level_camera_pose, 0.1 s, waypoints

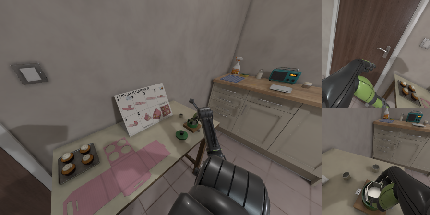R 240 490 644, -34 86 38, 76 1 65, 24, tips 14 20 124, 15 74 125, 6 45 63, -10 43 56, -22 42 51. L -484 316 -105, 11 46 88, 97 16 -21, 96, tips 15 12 123, 21 -106 124, 4 -106 125, -13 -107 122, -28 -104 102. Base. Head -51 31. Camera 562, 0 51 86, 100 0 0
R560622411466586538576501565024t500500500i500500500m500500500r500500500l500500500 L379579224511546588597516479096t500500500i500500500m500500500r500500500l500500500 B500500500 E500500

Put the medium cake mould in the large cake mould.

R560624411466586538575501566008t502514497i501485497l501499501 E505502
